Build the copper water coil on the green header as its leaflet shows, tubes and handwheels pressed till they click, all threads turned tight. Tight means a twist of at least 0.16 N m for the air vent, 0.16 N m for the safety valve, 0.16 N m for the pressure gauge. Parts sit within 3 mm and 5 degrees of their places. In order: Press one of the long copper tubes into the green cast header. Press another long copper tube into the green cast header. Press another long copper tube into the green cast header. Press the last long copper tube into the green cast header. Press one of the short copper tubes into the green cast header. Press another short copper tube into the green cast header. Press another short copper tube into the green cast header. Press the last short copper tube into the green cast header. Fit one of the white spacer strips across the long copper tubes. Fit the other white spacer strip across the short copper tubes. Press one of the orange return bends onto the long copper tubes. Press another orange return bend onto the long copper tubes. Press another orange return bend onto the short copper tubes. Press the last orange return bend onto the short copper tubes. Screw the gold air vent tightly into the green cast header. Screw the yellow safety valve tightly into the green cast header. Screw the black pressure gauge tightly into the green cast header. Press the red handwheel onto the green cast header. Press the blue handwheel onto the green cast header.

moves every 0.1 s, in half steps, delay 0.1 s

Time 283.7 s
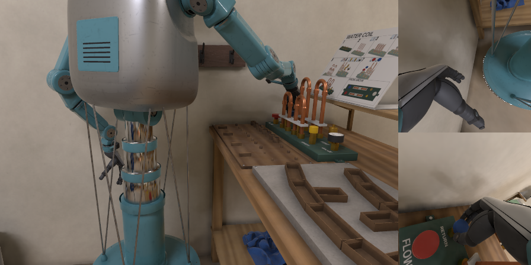C515 R612563575500600501575500567034t515522624i521570626m504571625e557507497 L402637541472585456455448427096t515512623i521394624m504394625e373525515

R501510502
R500512500
R500510500
R500506500
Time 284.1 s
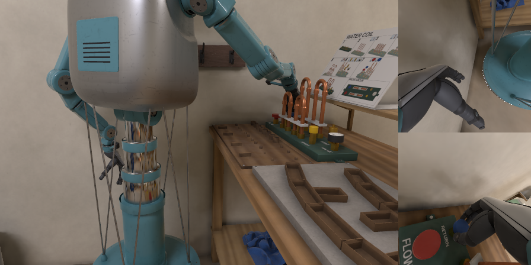C515 R612565576500600501575500567034t515522624i521570626m504571625e556508498 L402637541472585456455448427096t515512623i521394624m504394625e373525515

R500502500
hold
hold
R500504500t502522495i499486496m501492497
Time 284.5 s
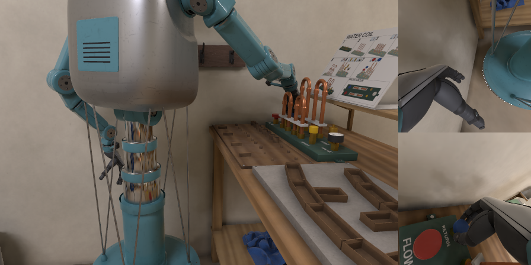C515 R612566576500600501574500567034t515522624i521570626m504571625e556508498 L402637541472585456455448427096t515512623i521394624m504394625e373525515

R500508500t504533489i499478493m501488496
R500510500t504535487i499477492m501487495
R500514500t504538486i499476492
R499518498500500500500t505542483i498474490m500485495
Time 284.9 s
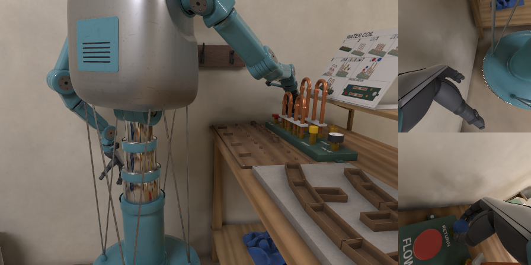C515 R612566576500600501575499567033t515522624i522569625m504571625e556507498 L402637541472585456455448427096t515512623i521394624m504394625e373525515

R499522498t506546479i498471488m500484494
R500526497t507548477i499470488m501483494
R499530496
R499534496t505548477m501485495
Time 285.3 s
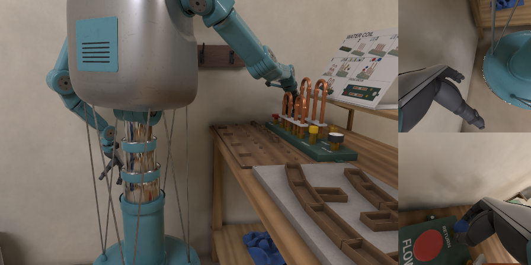C515 R612567576500600502574498567032t516522624i517569625m503570624e556507499 L402637540473585456455448427096t515512623i521394624m504394625e373525515

R499538496t504546478i502471488
R499540496t504545479i502472489m501486495
Rt504543481i503474490m502487496
hold
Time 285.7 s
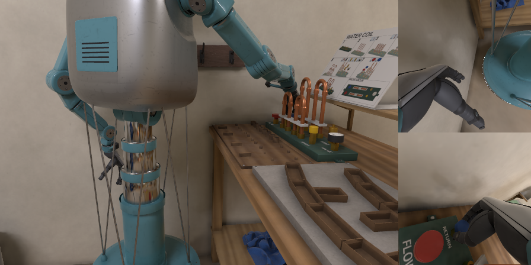C515 R612567577501600502574498567032t517522624i516568624m502569624e555507500 L402637540473585456455448427096t515512623i521394624m504394625e373525515

R503504503500500500500t503545480i502474490
R503504503
hold
hold
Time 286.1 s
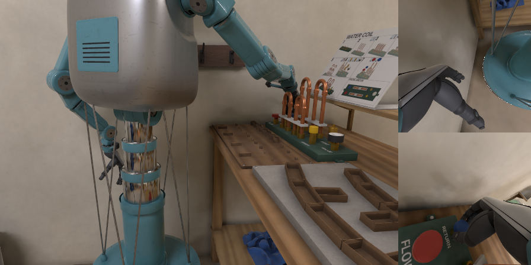C515 R612567576501600502575498567031t519521624i520567624m503568624e555508499 L402637541472585456455448427096t515512623i521394624m504394625e373525515

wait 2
Rt501534488i500482494m501491497
R501504504t500511498i500495499m500497499
R501502504t500499500i500501500m500501500
R500498503t500499500i500502500m500502500
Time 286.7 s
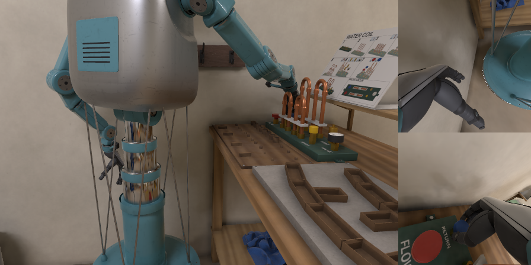C515 R613567576501600502575498567033t519519624i521567624m504568624e555507499 L402637541472585456455448427096t515512623i521394624m504394625e373525515

R492482499t500500499i500502500m500503500
R481464493t500500499i500503500m500503500
R457456479t500495499i500507500m500506500
R434456470498500501500t498492500i500512501m500511500
